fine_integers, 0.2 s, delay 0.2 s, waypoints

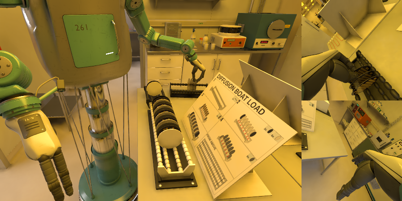R 487 -274 212, 0 0 -100, 100 0 0, 96, tips 15 -12 123, 21 106 124, 4 106 125. L 222 593 111, -9 -10 -99, -68 -72 14, 2, tips 15 -38 124, 21 -55 125, 4 -55 125. Base. Camera 787 -267 517, -66 56 -50, 64 77 1
48693,-27439,21247,-22215,-22211,4,9600,1504,-1203,12307,2121,10563,12425,405,10632,12533,22170,59306,11128,28012,-11034,-741,186,1548,-3795,12416,2076,-5480,12522,435,-5480,12513,0,0,0

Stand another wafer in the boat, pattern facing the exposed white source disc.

48716,-27481,21148,-22222,-22206,4,9600,1500,-1198,12309,2123,10560,12426,403,10630,12534,22117,59239,11378,28712,-11309,-343,0,1548,-4300,12249,2079,-5104,12390,435,-5191,12467,-38,25,3
